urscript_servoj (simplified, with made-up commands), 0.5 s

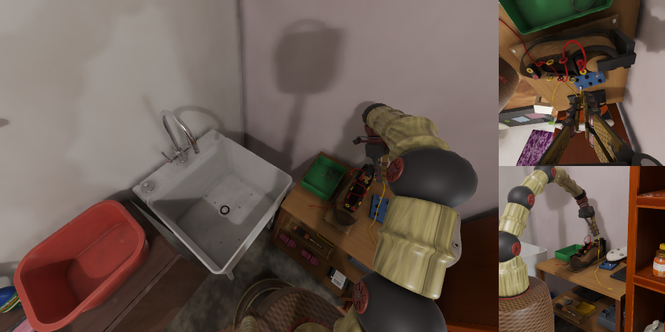R joints -17 37 14 65 -30 83 128, 696 59 197, -13 -55 -82, 98 -22 0, 5. Torso joints 159. Base. Head 39 54. Camera 37 240 841, 46 37 -81, 62 -78 0
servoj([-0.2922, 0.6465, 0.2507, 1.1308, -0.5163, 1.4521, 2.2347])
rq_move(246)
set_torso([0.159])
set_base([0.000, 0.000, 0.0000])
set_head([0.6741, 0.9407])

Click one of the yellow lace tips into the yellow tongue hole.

servoj([-0.3333, 0.8604, 0.2016, 0.9463, -0.5833, 1.6814, 2.3729])
rq_move(255)
set_base([0.000, 0.000, 0.0004])
set_head([0.6725, 0.9414])
